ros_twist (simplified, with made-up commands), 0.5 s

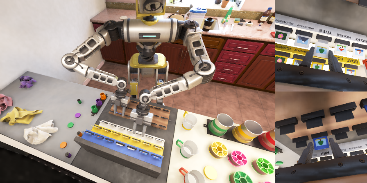R 390 -178 13, 46 -13 -88, 26 97 0, 46. L 533 -41 63, 53 -14 -84, 26 97 0, 38. Base. Camera 794 -10 714, -64 -7 -76, -7 100 -3

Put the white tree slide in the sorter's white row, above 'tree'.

right_twist: {linear: {x: 0.000, y: 0.000, z: 0.000}, angular: {x: 0.00, y: 0.00, z: 0.00}}
right_gripper: {position: 0.046}
left_twist: {linear: {x: -0.006, y: 0.003, z: -0.028}, angular: {x: 0.00, y: 0.00, z: 0.00}}
left_gripper: {position: 0.034}
cmd_vel: {linear: {x: 0.000, y: 0.000}, angular: {z: 0.000}}
